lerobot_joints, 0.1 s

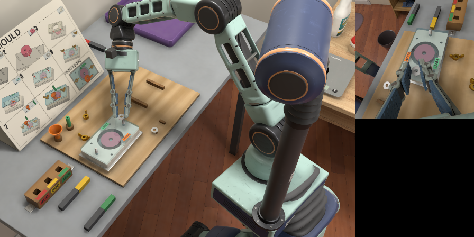R joints -2 33 8 88 32 88 46, 431 213 103, -49 51 -70, 72 69 0, 19. Torso joints 235. Base. Camera -338 754 1124, 46 -47 -75, -71 -71 1
{"j1.pos": -1.6, "j2.pos": 33.4, "j3.pos": 8.0, "j4.pos": 88.0, "j5.pos": 31.6, "j6.pos": 88.0, "j7.pos": 46.1, "grip.pos": 14, "t1.pos": 235.0, "forward.pos": 0.0, "left.pos": 0.0, "turn_left.pos": 0.0}

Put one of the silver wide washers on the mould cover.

{"j1.pos": -1.6, "j2.pos": 32.9, "j3.pos": 8.0, "j4.pos": 89.0, "j5.pos": 31.6, "j6.pos": 87.7, "j7.pos": 45.8, "grip.pos": 9, "t1.pos": 235.0, "forward.pos": -0.1, "left.pos": 0.0, "turn_left.pos": 0.0}
